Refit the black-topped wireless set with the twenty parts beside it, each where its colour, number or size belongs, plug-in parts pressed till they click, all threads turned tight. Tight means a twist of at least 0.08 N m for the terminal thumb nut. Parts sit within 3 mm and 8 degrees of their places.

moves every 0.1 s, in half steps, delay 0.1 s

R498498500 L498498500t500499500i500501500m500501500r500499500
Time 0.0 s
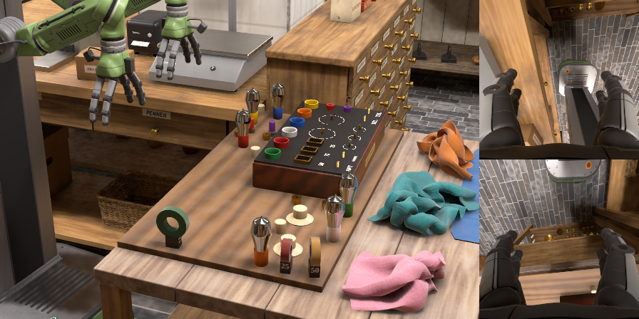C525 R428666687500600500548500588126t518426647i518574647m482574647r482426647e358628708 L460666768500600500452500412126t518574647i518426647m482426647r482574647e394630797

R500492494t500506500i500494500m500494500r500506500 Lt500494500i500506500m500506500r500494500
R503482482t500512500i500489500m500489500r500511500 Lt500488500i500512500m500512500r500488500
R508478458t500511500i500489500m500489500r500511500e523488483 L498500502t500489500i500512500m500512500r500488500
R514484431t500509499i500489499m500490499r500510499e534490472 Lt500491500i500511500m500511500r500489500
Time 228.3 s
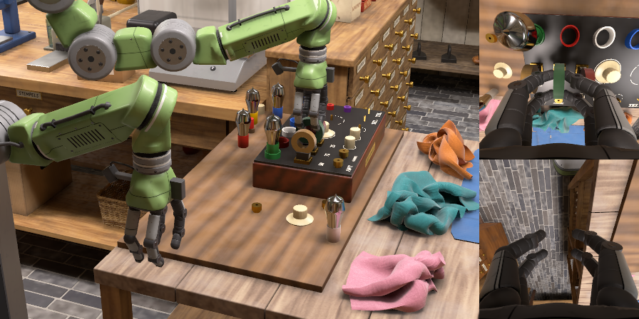C525 R469663521500600500538500592040t518472646i518528646m482528646r482472646e400622547 L542661651500600499534501594008t519512645i518487646m482487645r482512645e467614650

L496490500
hold
hold
hold
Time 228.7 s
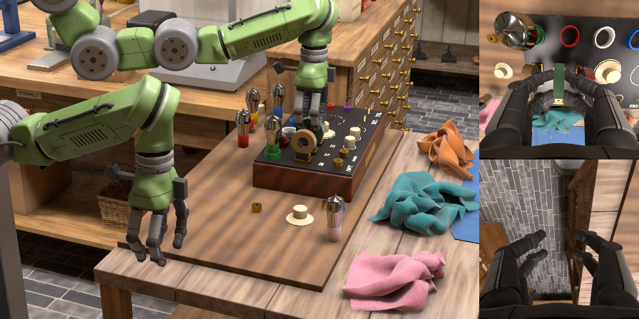C525 R469662522500600500538500592040t518472646i518528646m482528646r482472646e399622547 L542661651499600499534502594008t518512645i518487646m482487645r482512645e467614650

Lt500470481i500544468m500542470r500459470
Lt500488495i500520492m500519492r500482492
Lt500501500i500500501m500500501r500500501
Lt500501500i500499500m500499500r500501500
L496494500t500501499i500499499m500499499r500501499
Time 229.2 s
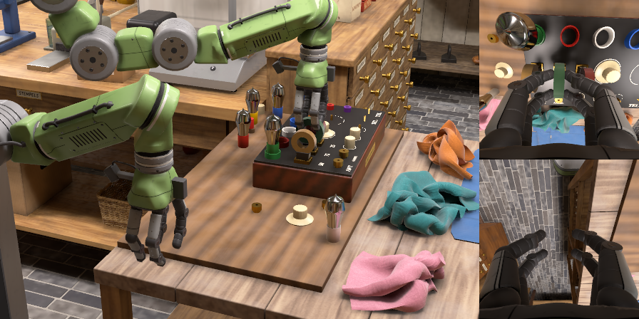C525 R469662522500600500538500592040t518472646i518528646m482528646r482472646e399622547 L542660651499600499534501594013t518514646i518485648m482485647r482514647e467614650

Lt500501499i500499499m500499499r500501499
Lt500503499i500497499m500497499r500503499
Lt500503500
Lt500502501
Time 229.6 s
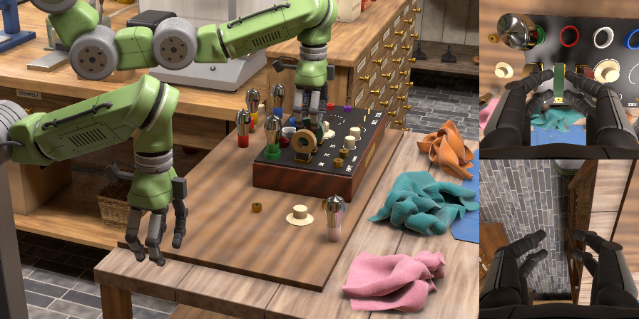C525 R469662522500600500538500592040t518472646i518528646m482528646r482472646e399622547 L542660651500600499534501594018t518517645i518483646m482482646r482516645e467614650

Lt500502501i500497500m500498501r500503501
L496498500t500502501
L496482500
L496462498m500499500r500502500
L499454488500492500500t500501500
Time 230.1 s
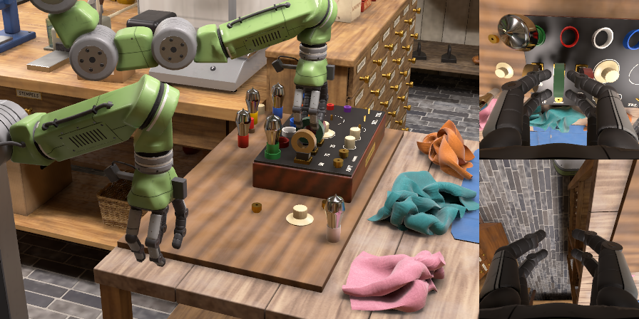C525 R469662522500600500538500592040t518472646i518528646m482528646r482472646e399622547 L542658651500600499534501594023t518519646i518480646m482480647r482519646e467611650

L500458474500482500500t500503500i500498500m500497500r500503500
L505470446500464500500t500508500i500492500m500492500r500508500
L509480418500444500500t500512500i500488500m500488500r500512500
L513496389500424500500
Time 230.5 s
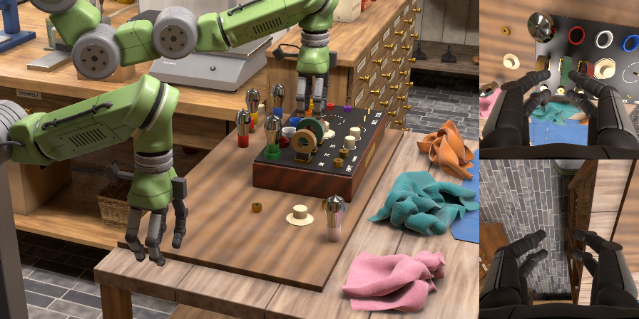C525 R469662522500600500538500592040t518472646i518528646m482528646r482472646e399622547 L543650643500600499516501599033t518525646i518476646m482476646r482524646e469605646

Re502498498 L516506371502412500500e522484439
L516514363502404500500
L516520363500404498500
L516524367500406498500
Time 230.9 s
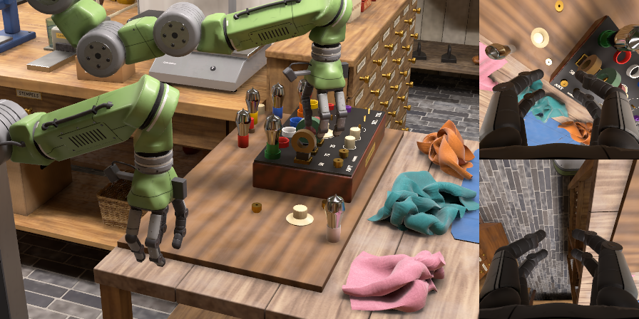C525 R469663521500600500538500592040t518472646i518528646m482528646r482472646e399622547 L547652617500600500455500589049t518532646i518468646m482468646r482532646e473600632

L513530375498410498500
L512534393498424498500
L509540416498440498500
L505538448498462498500
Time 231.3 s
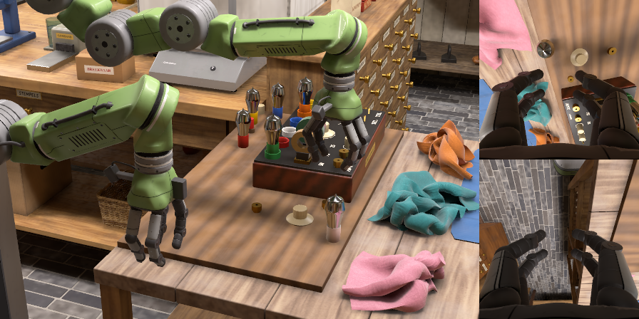C525 R469662521500600500538500592040t518472646i518528646m482528646r482472646e399622547 L550658595500600501416499554049t518532646i518468646m482468646r482532646e478594622

L501536476498480498500
L500522494
hold
hold
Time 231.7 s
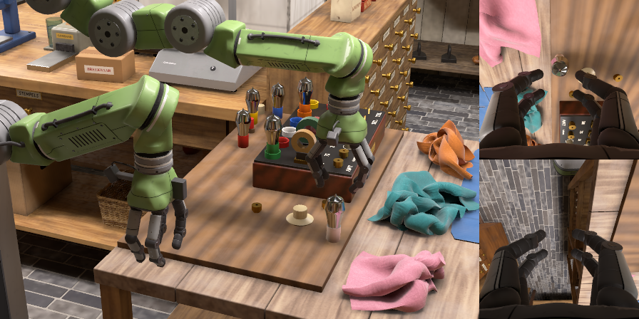C525 R469662521500600500538500592040t518472646i518528646m482528646r482472646e399622547 L551665587500600500407500537049t518532646i518468646m482468646r482532646e480594618

L496500504500500500500
hold
hold
hold
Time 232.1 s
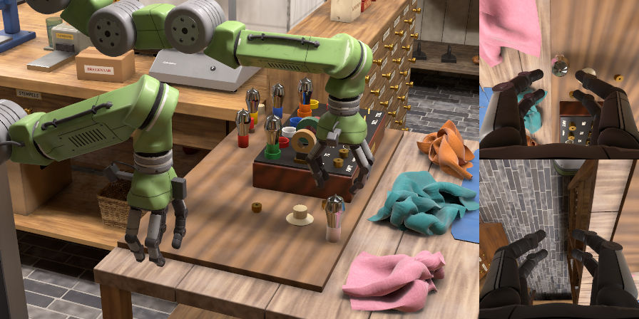C525 R469663521500600500538500592040t518472646i518528646m482528646r482472646e399622547 L551666587500600500407500537049t518532646i518468646m482468646r482532646e480594618

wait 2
L494496504
hold
L494498504
hold
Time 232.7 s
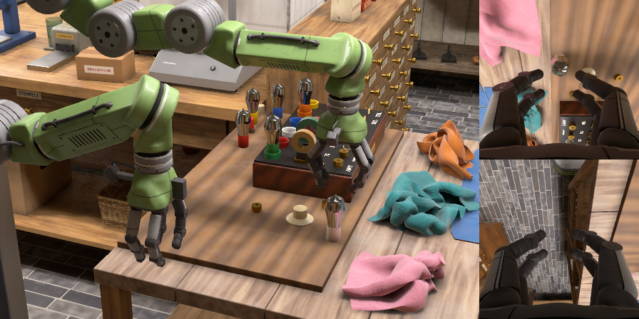C525 R469662521500600500538500592040t518472646i518528646m482528646r482472646e399622547 L551665588500600500407500537049t518532646i518468646m482468646r482532646e480594618

hold
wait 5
L496508502
Re504498498 L496516500e504518498
L496526500
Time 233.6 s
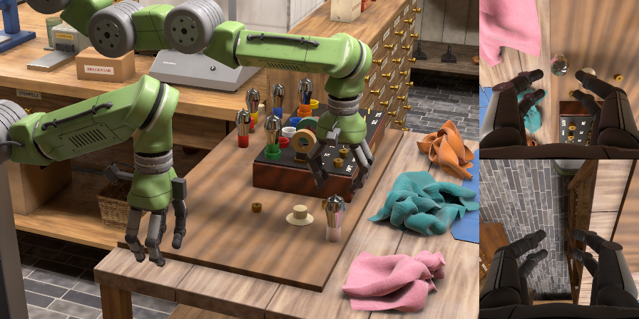C525 R469662521500600500538500592040t518472646i518528646m482528646r482472646e399621547 L551667588500600500407500537049t518532646i518468646m482468646r482532646e480596618

L496530502
L496530502
L496528502
L496518502
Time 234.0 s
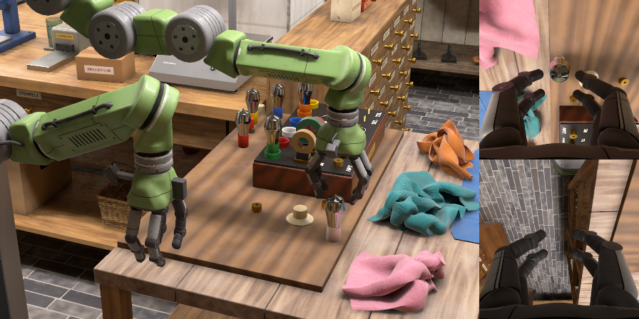C525 R469662521500600500538500592040t518472646i518528646m482528646r482472646e399621547 L551673588500600500407500537049t518532646i518468646m482468646r482532646e480600618

L496512502t500498500i500503500m500503500r500498500
L496506502t500496500i500505500m500505500r500496500
Lt500496500r500496500
Lt500496500i500505500m500505500r500496500
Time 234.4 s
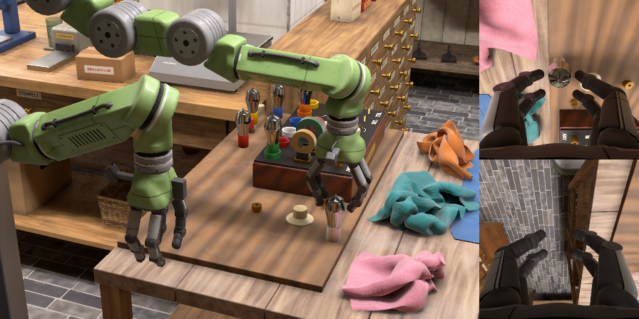C525 R469662521500600500538500592040t518472646i518528646m482528646r482472646e399621547 L551676588500600500407500537043t518530646i518470646m482471646r482530646e481600618

Lt500496500i500505500m500505500r500496500
Lt500496500i500505500m500505500r500496500
Lt500496500i500505500m500505500r500496500
Lt500501500i500499500m500505500r500496500
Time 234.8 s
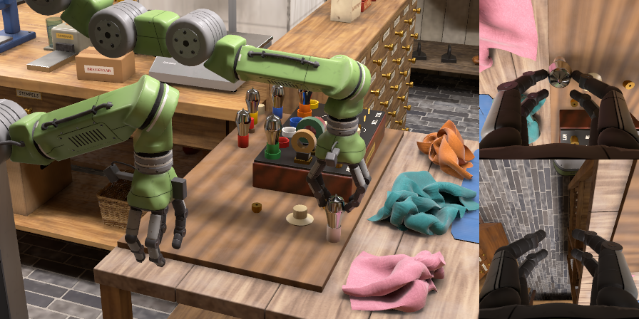C525 R469662521500600500538500592040t518472646i518528646m482528646r482472646e399621547 L551676588500600500407500537035t518526646i518475647m482476646r482526646e481600618

Li500499500m500505500r500496500
Lm500505500r500496500
Lm500505500r500496500
Lm500505500r500496500
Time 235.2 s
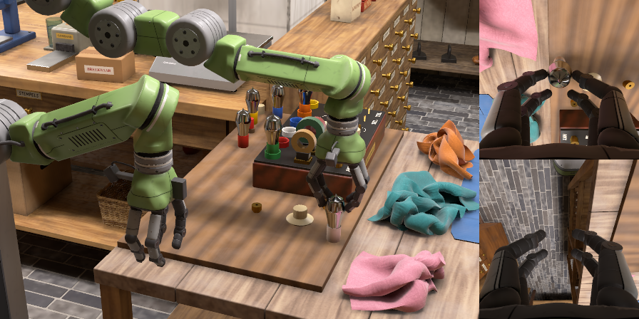C525 R469662521500600500538500592040t518472646i518528646m482528646r482472646e399621547 L551676588500600500407500537037t518527646i518474647m482481646r482522646e481600618

Lm500505500r500496500
Lm500505500r500496500
Lm500505500r500496500
Lm500505500r500496500
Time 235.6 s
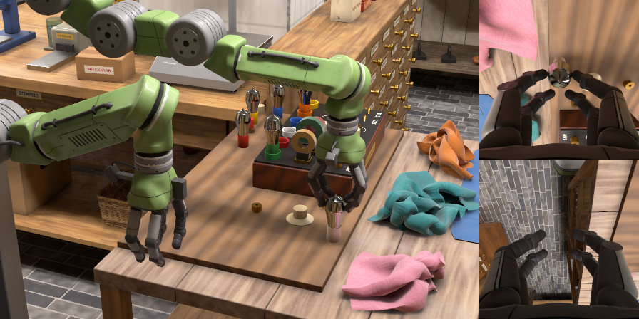C525 R469662521500600500538500592040t518472646i518528646m482528646r482472646e399621547 L551676588500600500407500537037t518527646i518474647m482487647r482517646e481600618

Lm500505500r500496500
Lm500505500r500496500
Lm500505500r500496500
Lr500496500
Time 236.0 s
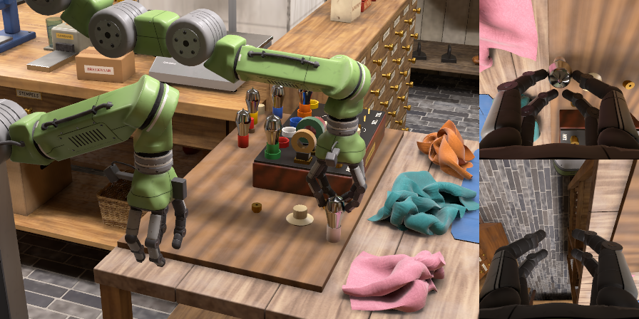C525 R469662521500600500538500592040t518472646i518528646m482528646r482472646e399621547 L551676588500600500407500537037t518527646i518474647m482493647r482512646e481600618

Lr500496500
Lr500496500
Lr500495500
Lr500495500
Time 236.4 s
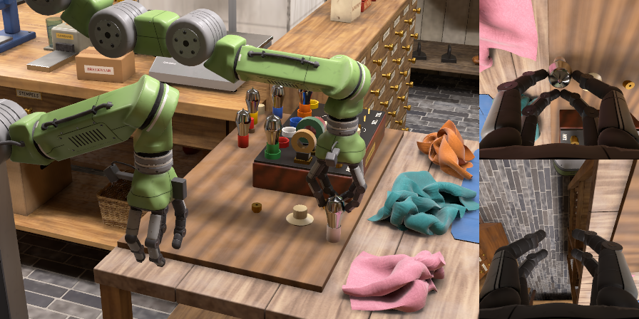C525 R469662521500600500538500592040t518472646i518528646m482528646r482472646e399621547 L551676588500600500407500537037t518527646i518474647m482495647r482509647e481601618

Lt500484495i500523492m500522488r500479489
Lt500498500i500503500m500502499r500497499
Lt500495499i500509498m500510495r500489495
Lt500479492i500531487m500531480r500469481
Lt500464482i500548470m500546460r500454461
Lt500460477i500552463m500549452r500451453
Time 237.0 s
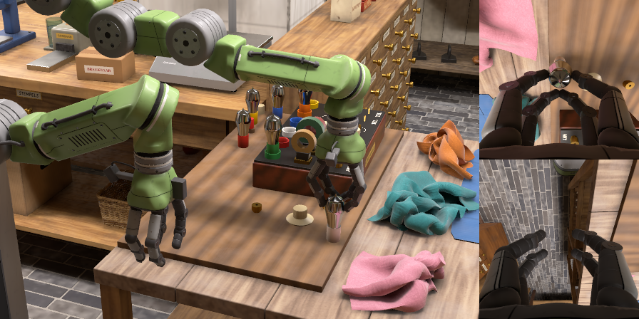C525 R469662521500600500538500592040t518472646i518528646m482528646r482472646e399621547 L551676588500600500407500537031t518524646i518478646m482496646r482505646e481600618

L496494502i500552463m500549452r500450453
L496476504
L496452506t500462479r500451453
L491424516500504500500
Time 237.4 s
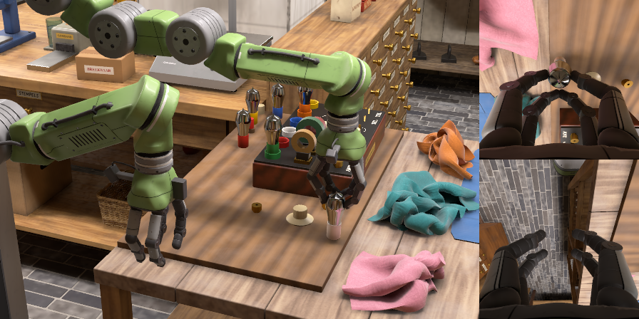C525 R469663521500600500538500592040t518472646i518528646m482528646r482472646e399621547 L552673588500600500407500537030t518523645i518477646m482496646r482505646e480600618

L488400529500510500500
L487390553500518500500
L483390577500526502500
L480404601500532502500
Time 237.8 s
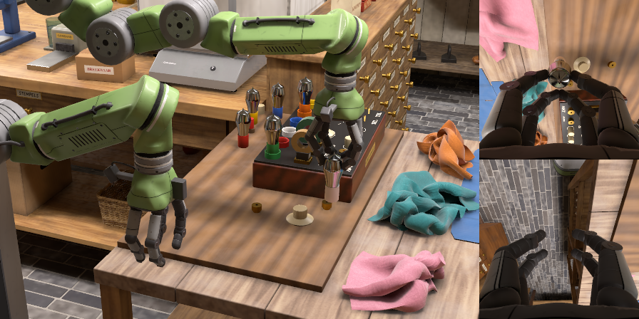C525 R469663521500600500538500592040t518472646i518528646m482528646r482472646e399621547 L550653595501600500411501545030t518523645i518477646m482496646r482505646e477593622

L479418615502538502500
L479436625502542502500
L478446629502544502500
L476458635502544502500
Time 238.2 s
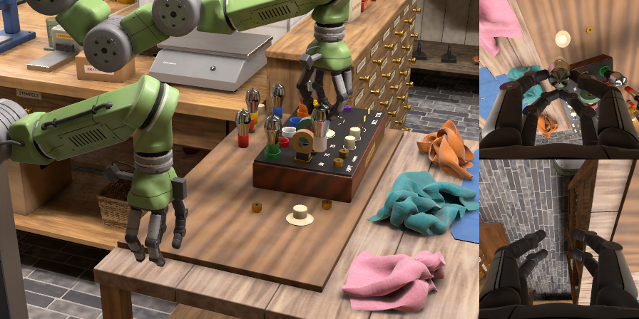C525 R469662521500600500538500592040t518472646i518528646m482528646r482472646e399621547 L546636622501600500429501570030t518523645i518477646m482496646r482505646e471590637

L474466637502546502500
L474476639500546502500
L476484639500546502500
L478500637502546502500
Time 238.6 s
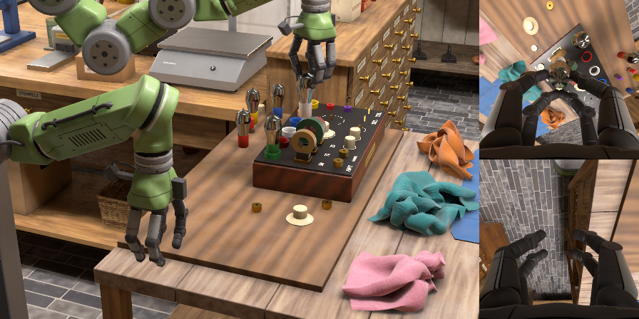C525 R469662521500600500538500592040t518472646i518528646m482528646r482472646e399621547 L541631650500600499455501589030t518523645i518477646m482496646r482505646e467591650

L478516629502544500500
L480538607502536500500
L483554583502528500500
L487570555502518500500
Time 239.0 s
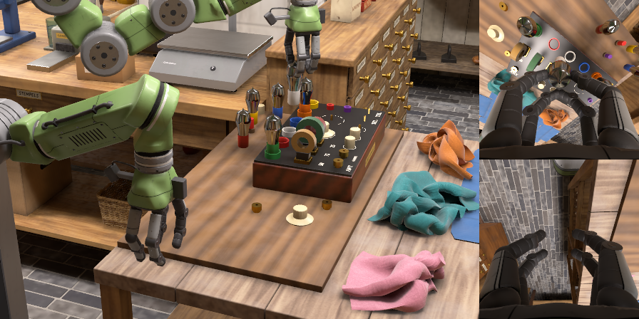C525 R469662522500600500538500592040t518472646i518528646m482528646r482472646e399621547 L538638673500600499480501598030t518523645i518477646m482496646r482505646e465599660

L490576531502512500500
L493566514
L498546504e496528500
L498522500e498508500
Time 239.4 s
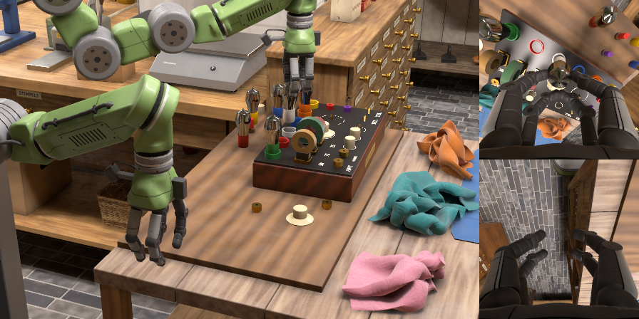C525 R469662522500600500538500592040t518472646i518528646m482528646r482472646e399621547 L537651678500600500486500599030t518523645i518477646m482496646r482505646e464609662

L496506498
hold
hold
hold
hold
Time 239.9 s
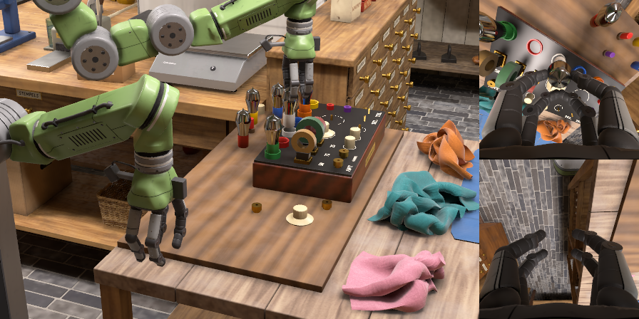C525 R469662522500600500538500592040t518472646i518528646m482528646r482472646e399621547 L537653678500600500485500599030t518523645i518477646m482496646r482505646e463609661

L498496496
L498496494
hold
L498498498
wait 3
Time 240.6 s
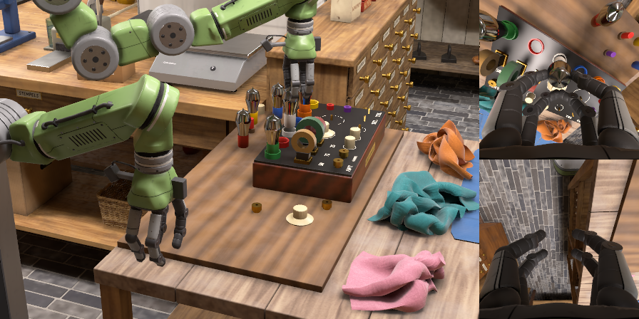C525 R469662522500600500538500592040t518472646i518528646m482528646r482472646e399621547 L537653677500600500485500599030t518523645i518477646m482496646r482505646e464609661

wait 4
L496500500498500500500
L496502500
L496508500
L496512500
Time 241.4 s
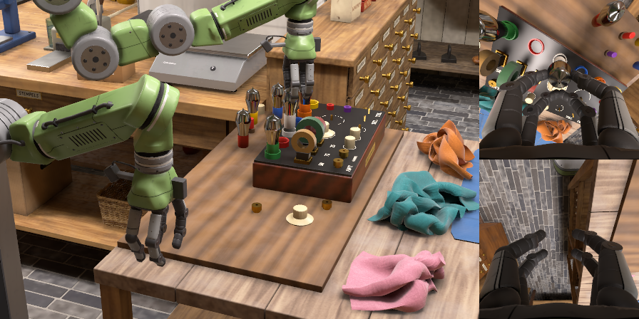C525 R469662522500600500538500592040t518472646i518528646m482528646r482472646e399621547 L537654677500600499485501599030t518523645i518477646m482496646r482505646e464610661

L496518498
L496522498500500498500
L496526498
L498526500
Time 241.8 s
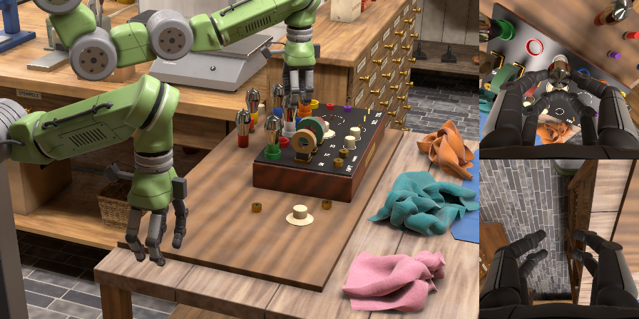C525 R469662522500600500538500592040t518472646i518528646m482528646r482472646e399621547 L537658677501600500485501599030t518523645i518477646m482496646r482505646e463613661

L496530498
L496536500
L498536500
L498532500
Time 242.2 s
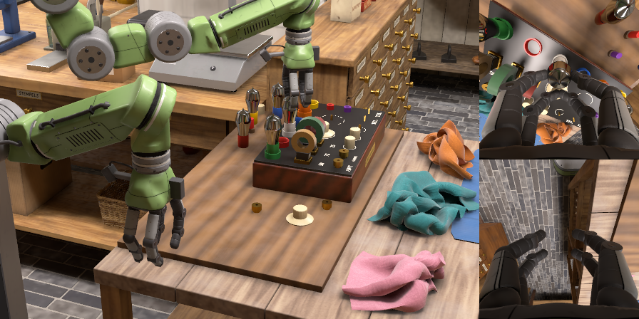C525 R468662521500600500538500592040t518472646i518528646m482528646r482472646e399621547 L537658677501600500485500599030t518523645i518477645m482496646r482505646e464613661

L498520498
L496506500
L496498500
L496490500
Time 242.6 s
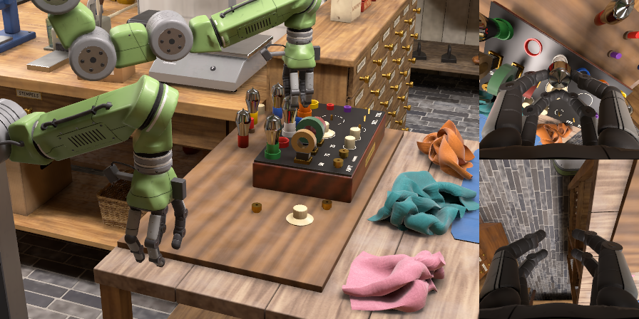C525 R469663521500600500538500592040t518472646i518528646m482528646r482472646e400621547 L537658677500600500485500599030t518523645i518477646m482496646r482505646e464613661

L496488498
hold
hold
hold
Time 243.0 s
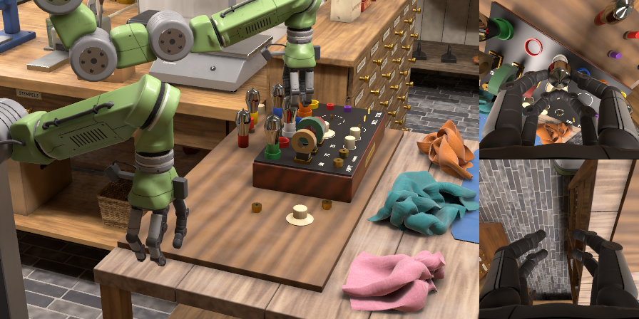C525 R469662522500600500538500592040t518472646i518528646m482528646r482472646e399621547 L537658677501600499485501599030t518523645i518478646m482496646r482505646e463613661

hold
L496490498t500479492i500531487m500530481r500470481
Lt500499500i500501500m500501500r500499500
Lt500501500i500499500m500499500r500501500
Lt500501500r500501500
